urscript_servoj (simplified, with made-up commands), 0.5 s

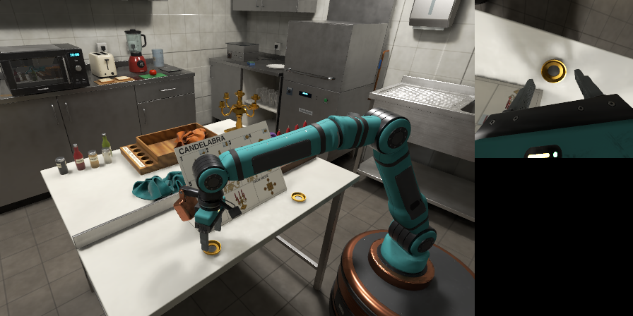R joints -55 27 74 0 78 38, 562 705 54, 0 0 -100, -28 96 0, 78. Base. Camera 130 1169 663, 52 -71 -47, -80 -60 2
servoj([-0.9521, 0.4787, 1.2919, 0.0010, 1.3650, 0.6675])
rq_move(74)
set_base([0.000, 0.000, 0.0000])

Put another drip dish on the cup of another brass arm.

servoj([-0.9522, 0.4883, 1.3385, 0.0011, 1.3088, 0.6675])
set_base([0.000, 0.000, 0.0002])
